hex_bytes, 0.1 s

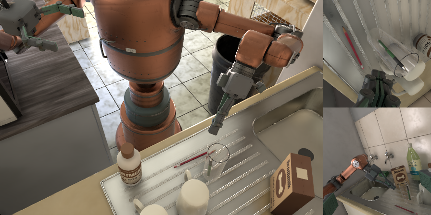R -242 392 595, 96 7 -27, -28 5 -96, 138. L 166 644 448, -36 78 -51, -5 -56 -83, 0. Camera 803, 0 77 64, 100 0 0

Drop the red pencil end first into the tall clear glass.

8008008008008008000008187B38358187EE7AAC85
